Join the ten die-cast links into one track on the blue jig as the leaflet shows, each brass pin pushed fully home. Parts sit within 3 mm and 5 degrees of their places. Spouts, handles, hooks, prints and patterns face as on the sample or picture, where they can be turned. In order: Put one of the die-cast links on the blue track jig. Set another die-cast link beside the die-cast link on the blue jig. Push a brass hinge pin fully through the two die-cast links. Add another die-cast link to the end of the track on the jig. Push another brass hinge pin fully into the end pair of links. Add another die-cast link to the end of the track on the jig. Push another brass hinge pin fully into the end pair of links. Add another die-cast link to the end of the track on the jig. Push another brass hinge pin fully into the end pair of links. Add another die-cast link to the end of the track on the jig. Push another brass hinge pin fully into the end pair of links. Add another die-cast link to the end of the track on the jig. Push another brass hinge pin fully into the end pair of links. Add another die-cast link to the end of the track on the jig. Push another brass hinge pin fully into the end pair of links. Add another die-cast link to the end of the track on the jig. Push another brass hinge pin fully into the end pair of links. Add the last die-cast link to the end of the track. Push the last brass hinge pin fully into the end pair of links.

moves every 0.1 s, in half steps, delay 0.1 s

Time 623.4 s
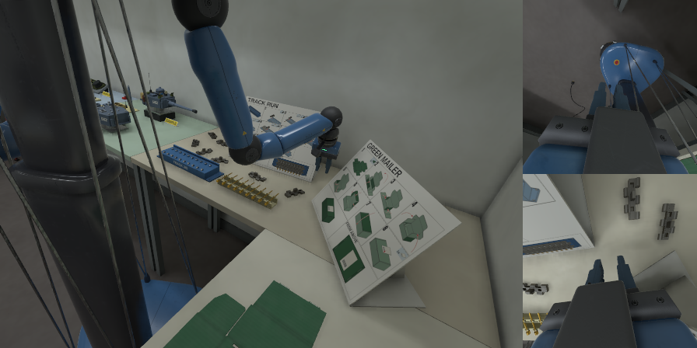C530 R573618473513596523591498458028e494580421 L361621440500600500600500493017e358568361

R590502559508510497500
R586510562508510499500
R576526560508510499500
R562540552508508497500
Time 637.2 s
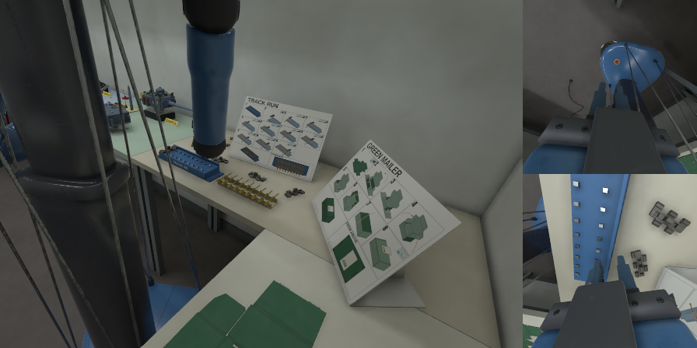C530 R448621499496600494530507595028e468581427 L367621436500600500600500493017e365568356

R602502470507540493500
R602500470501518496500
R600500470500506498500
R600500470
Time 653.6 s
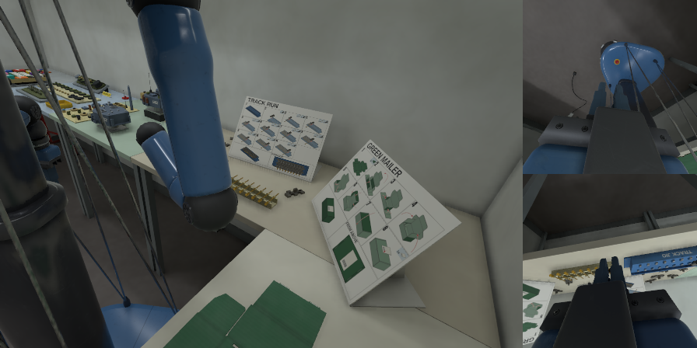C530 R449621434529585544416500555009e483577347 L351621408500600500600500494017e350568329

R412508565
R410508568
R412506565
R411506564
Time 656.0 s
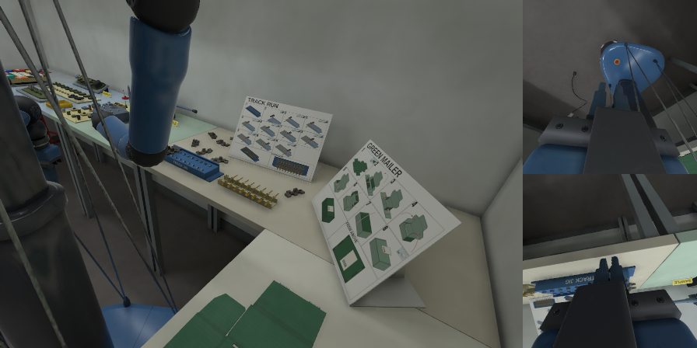C530 R391633482529585544416500555009e432577402 L351621408500600500600500494017e350568329

R509498515
R510500512
R508500511
hold
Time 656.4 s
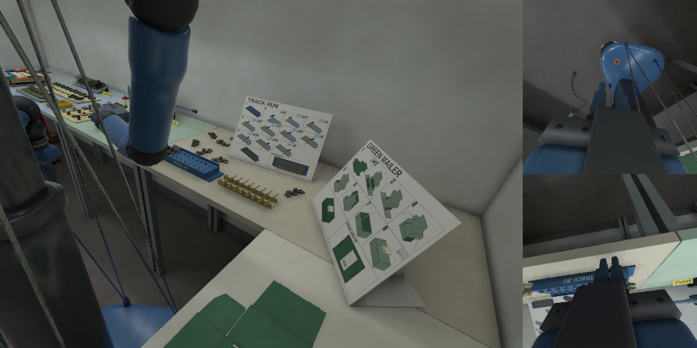C530 R392633484529585544416500555009e432577402 L351621408500600500600500494017e350568329

hold
hold
R508500513
R515500520
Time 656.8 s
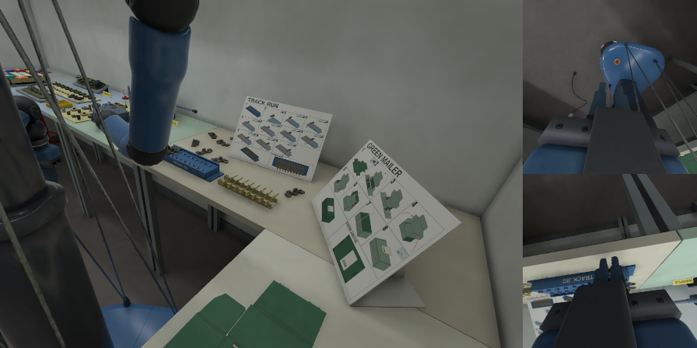C530 R392633484529585544416500555009e432577403 L351621408500600500600500494017e350568329

R521500529
R524500536
R527500542
R527500542
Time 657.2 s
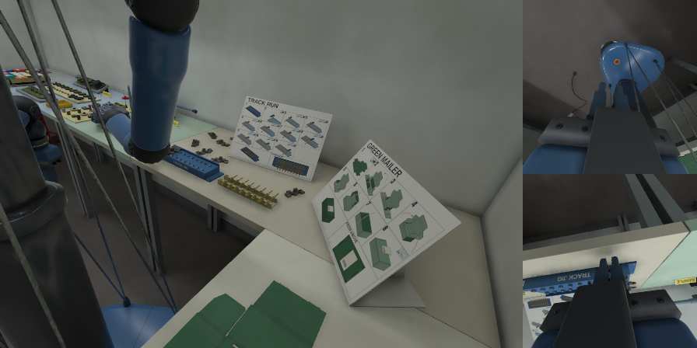C530 R396633490529585544416500555009e432576405 L351621408500600500600500494017e350568329

R527500540
R527500540
R524498535
R518498525
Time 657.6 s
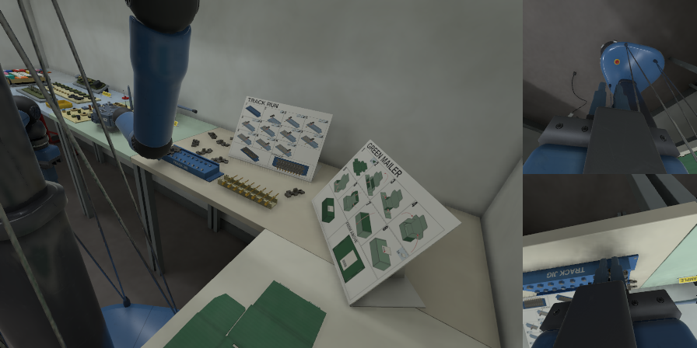C530 R400633497529585543416500555009e433575409 L351621408500600500600500494017e350568329

R511500516
hold
hold
hold
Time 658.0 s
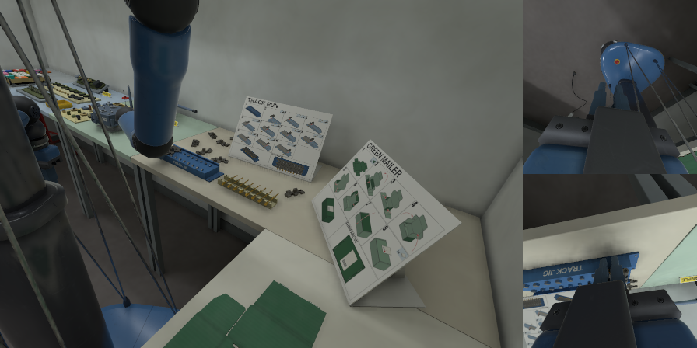C530 R401633498528585543416500555009e433574410 L351621408500600500600500494017e350568329

R505498505
R502498502502500500510
R500500500502500500509
hold
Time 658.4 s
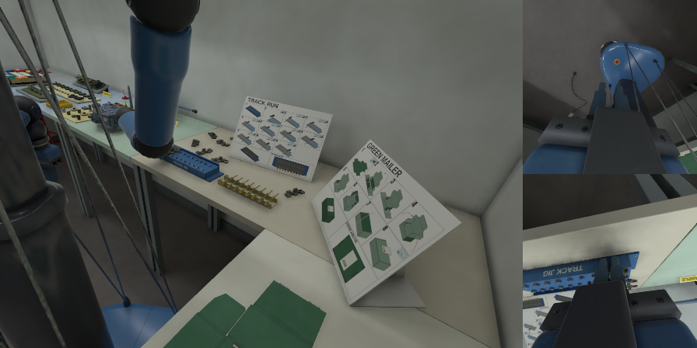C530 R401633498528585544416500555009e433575410 L351621409500600500600500494017e350568329

R502498502
hold
hold
hold
hold
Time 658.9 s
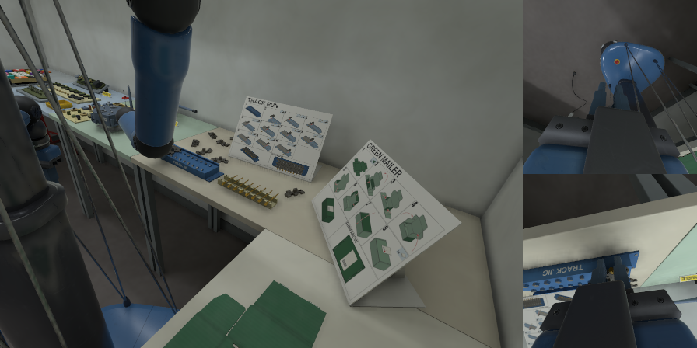C530 R401633499529585544416500555018e433575409 L351621409500600500600500494017e350568329

hold
R497484492
R493466485500502500500
R502452477503510506500
R520446472504520512511
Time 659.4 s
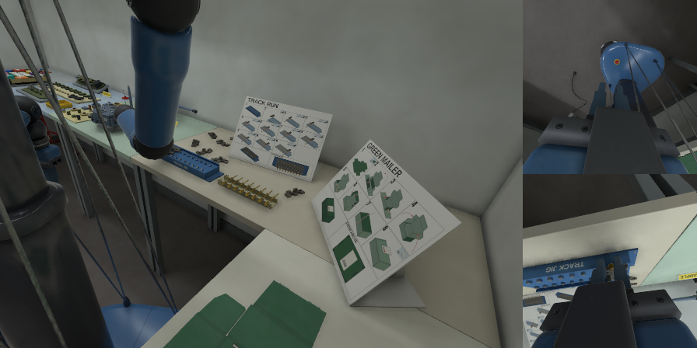C530 R401629497529585544417500555018e433575408 L351621409500600500600500494017e350568329

R554462471506538523500
R586484471509556531500
R605496472510566535500
R607500474508568535500
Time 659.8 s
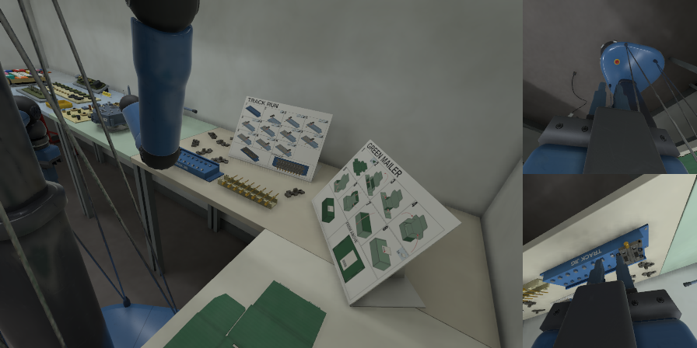C530 R412621491526587541436484575029e441580401 L351621408500600500600500494017e350568329

R607502474508568533500
R607502474508570533500
R607500474507570531500
R607500474507570529500
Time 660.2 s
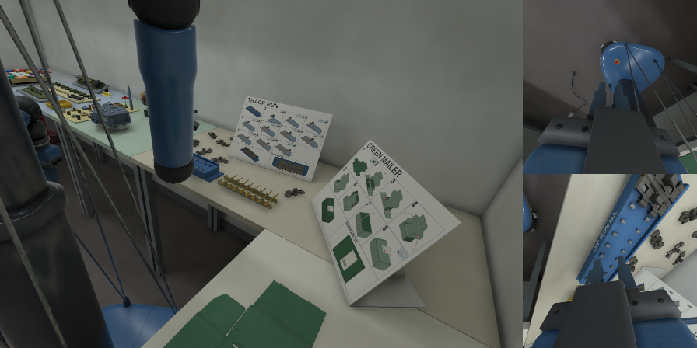C530 R436621485521592534490468594029e452583392 L351621409500600500600500494017e350568329

R607502474505572528500
R607502474502572526500
R605500474502572524500
R607500474504572524500
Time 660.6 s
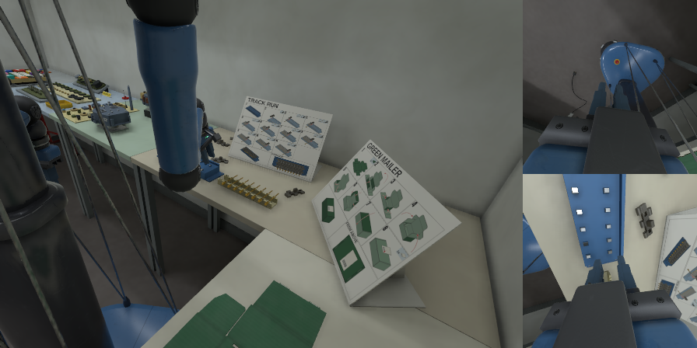C530 R460621479517595526547469582029e458585386 L351621408500600500600500494017e350568329

R607500474502574522500
R607500474499574520500
R607500474499574518500
R607502474499574518500
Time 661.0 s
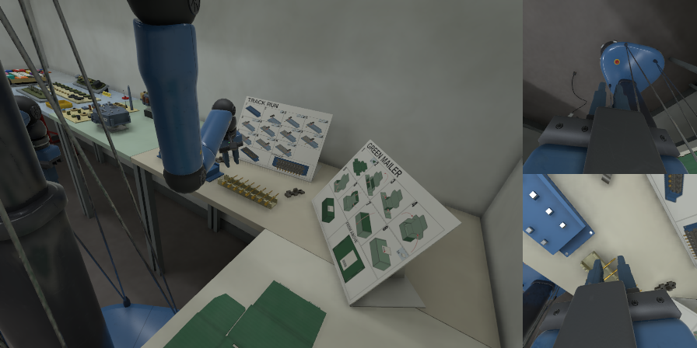C530 R483621473512597519589480542029e461585386 L351621408500600500600500494017e350568329

R605500474499574516500
R605500474496574515500
R607498474494576515500
R607498474494576513500
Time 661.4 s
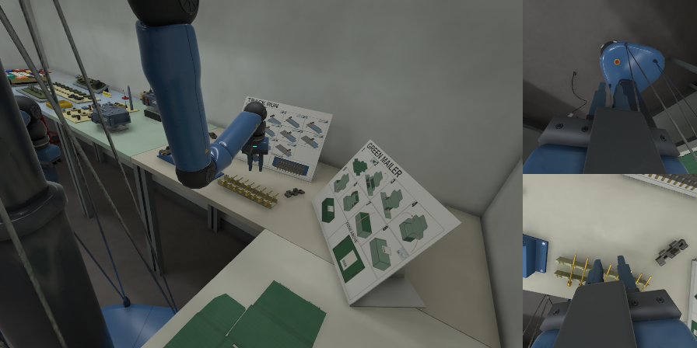C530 R507622467507599512599494486029e467583391 L351621408500600500600500494017e350568329

R605500474494574511500
R605504474493574509500
R599516475493570507500
R588528479493562505500
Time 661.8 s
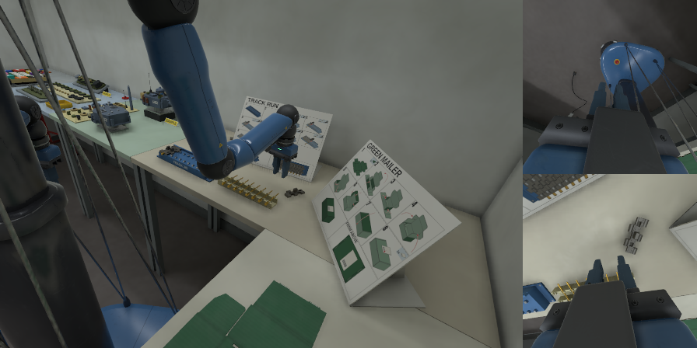C530 R531622461502600505575501434029e478580399 L351621409500600500600500494017e350568329

R557530486494542503500
R527524493496522501500
R510514498
hold
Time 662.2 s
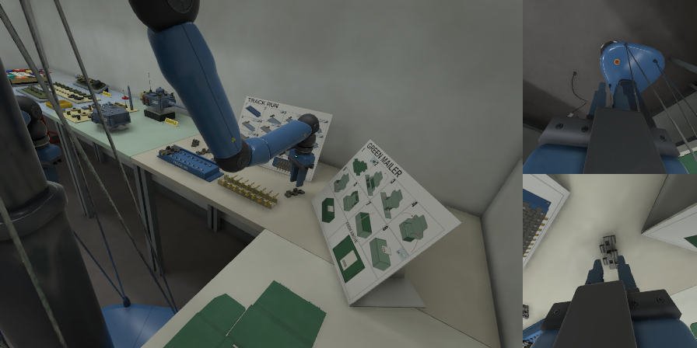C530 R545628458499600500549500413029e487576403 L352621409500600500600500494017e350568329

hold
hold
hold
hold
hold
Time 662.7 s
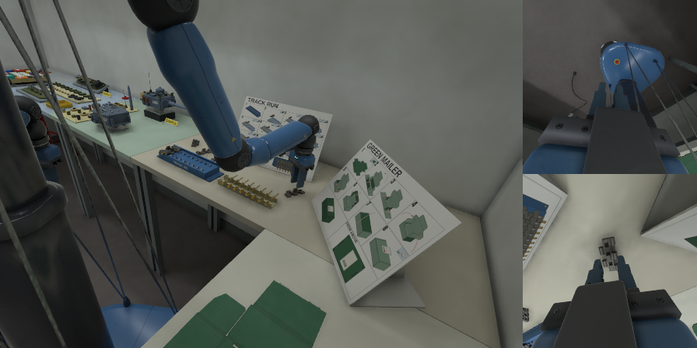C530 R545629458500600500549500413029e487576403 L351621408500600500600500494017e350568329

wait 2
R496512501
R494524501
R496528501
R498526500
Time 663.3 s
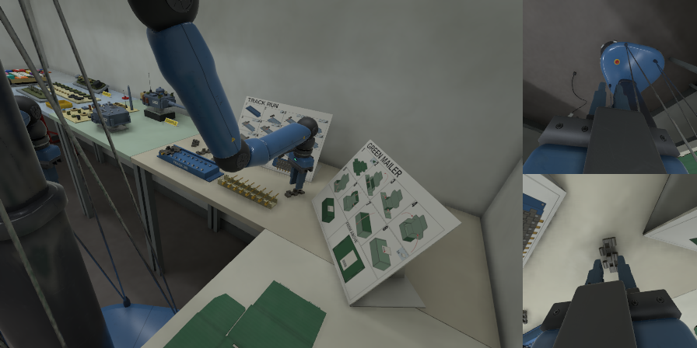C530 R544631458500600500549500413029e486576403 L351621408500600500600500494017e350568329

R498520500
R500514500
R500506500
hold
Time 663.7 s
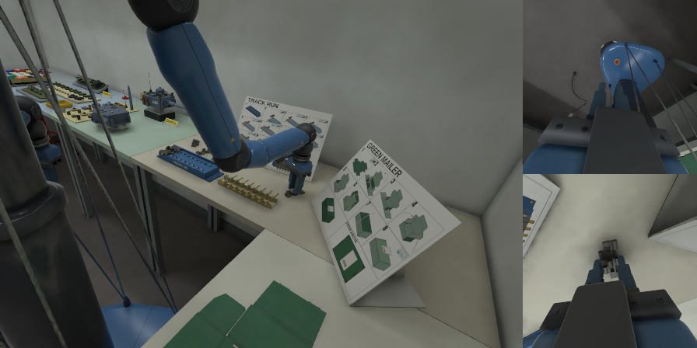C530 R544636458500600500549500413029e486577403 L351621409500600500600500494017e350568329

R500500500502498500472
hold
R500500500500500500500
R500498500
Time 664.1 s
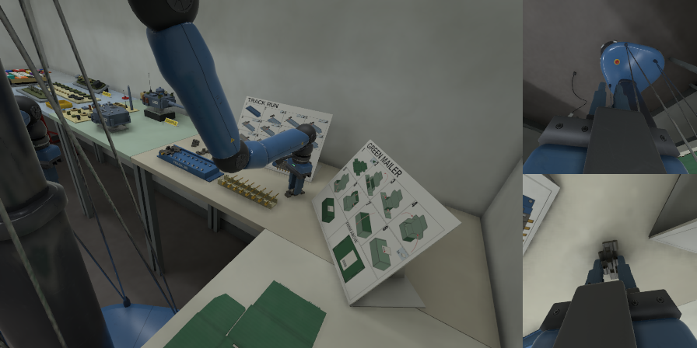C530 R544637458500600501549501413029e486577402 L351621409500600500600500494017e350568329

hold
hold
hold
hold
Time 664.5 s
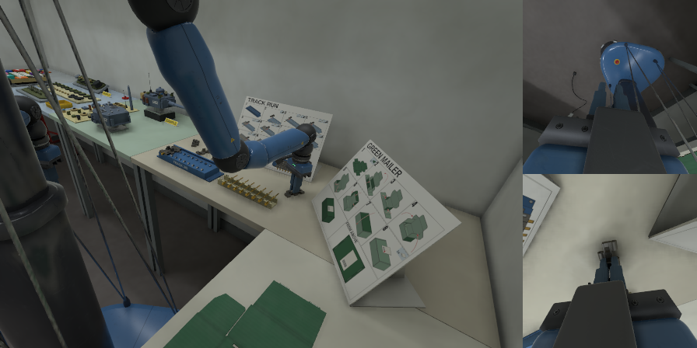C530 R544636458500600500549500413007e486577402 L351621409500600500600500494017e350568329

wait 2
R500488500
R496472501500498500500
R483452505500486500500
R464436512500470500500
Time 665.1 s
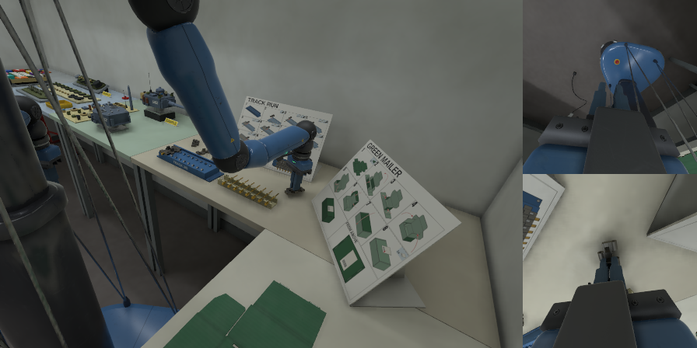C530 R543632458500600500551500414007e486577402 L352621409500600500600500494017e350568329

R441432522500452500500
R421440527498438500500
R412460531498430500500
R410480533500426500500
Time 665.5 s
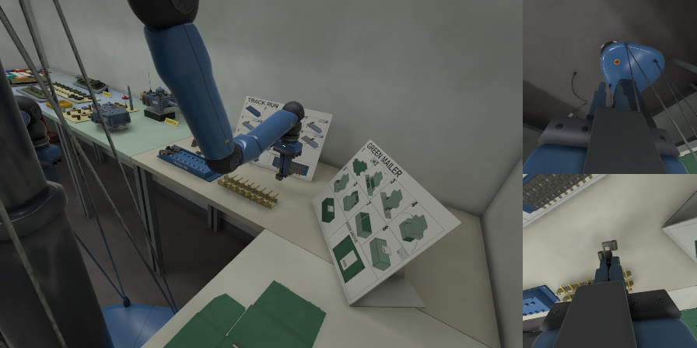C530 R529619463501600500580500441007e481578403 L351621408500600500600500494017e350568329

R412494533500426500500
R412498533500426502500
R412500531500428502500
R410500531500428500500
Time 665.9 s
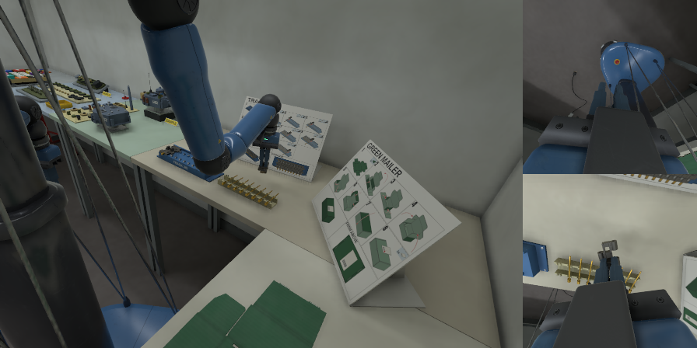C530 R509617471500600500600500494007e473580402 L351621409500600500600500494017e350568329

R410498533500428500500
R412498533500426500500
R412500531500426502500
R412500531500428502500
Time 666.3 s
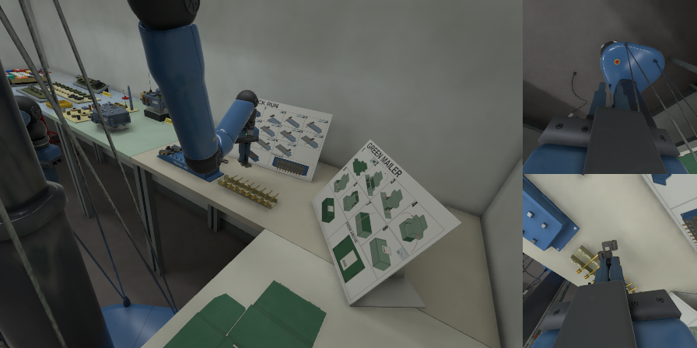C530 R489617478501600500587499549007e468580404 L351621409500600500600500494017e350568329

R412498533500428500500
R412498533500428500500
R412498533500428502500
R412498531500426502500
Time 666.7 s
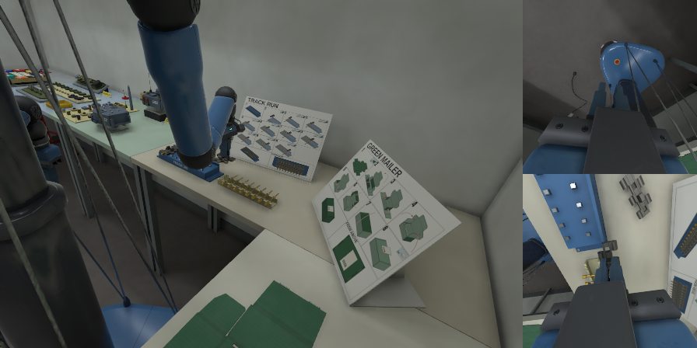C530 R469617485500600500548500588007e462579407 L351621409500600500600500494017e350568329

R412500531500426500500
R412500531500428500500
R410498533500428500500
R410498533500428502500
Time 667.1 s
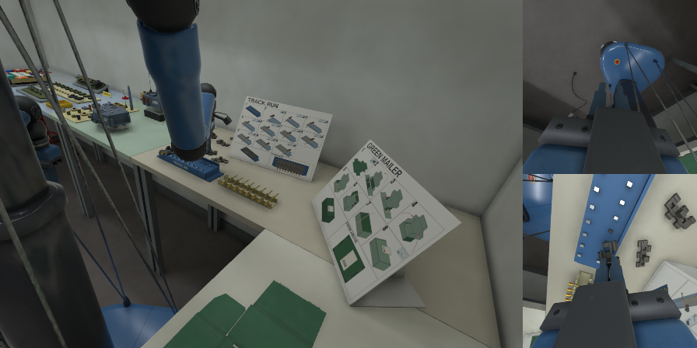C530 R450618492501600500494500600007e456577414 L351621409500600500600500494017e350568329

R412498533500428502500
R412498533500426500500
R414498531500428500500
R419502528500434502500
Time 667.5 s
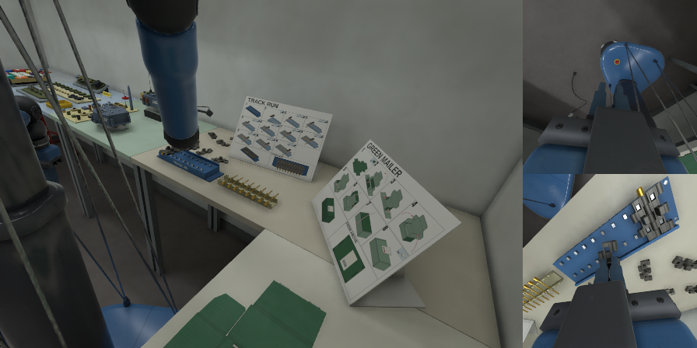C530 R430618500501600499441501581007e449572422 L351621409500600500600500494017e350568329

R439514522500450502500
R460524515502466502500
R481524507502482502500
R494518501
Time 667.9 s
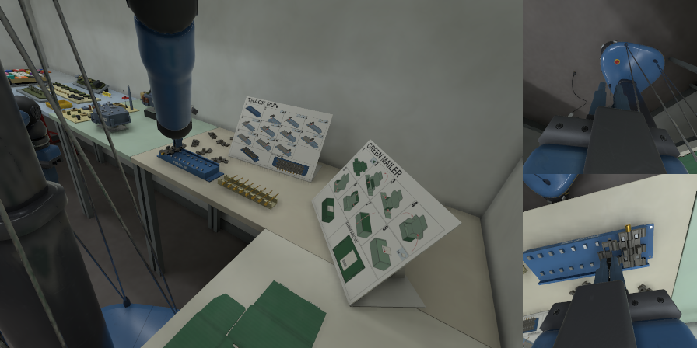C530 R417622504500600500417500556007e442567428 L351621409500600500600500494017e350568329

R500510500500500500500
hold
hold
hold
R498500500
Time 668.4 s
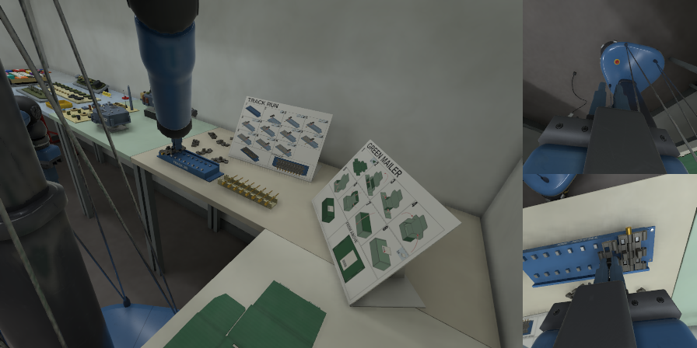C530 R417624504500600500416500555007e442567428 L351621409500600500600500494017e350568329

R494502501
R496506501502500500500
R498508500
R500510498
